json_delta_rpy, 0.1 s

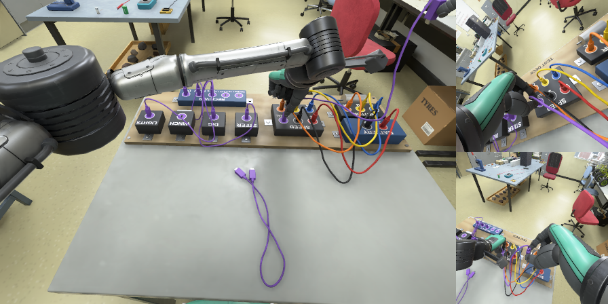R 506 -303 313, 0 46 -89, 100 0 0, 2, tips 14 35 125, 16 60 126, 7 45 65, -10 42 58, -22 41 53. L 566 -146 76, 2 1 -100, -100 0 -2, 0, tips 15 -40 124, 19 -53 125, 6 -45 63, -10 -43 56, -22 -41 51. Base. Head 0 40. Camera 160 0 400, 64 0 -77, 0 -100 0

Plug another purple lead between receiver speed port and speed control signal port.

{"right": {"grip": 0.00}}
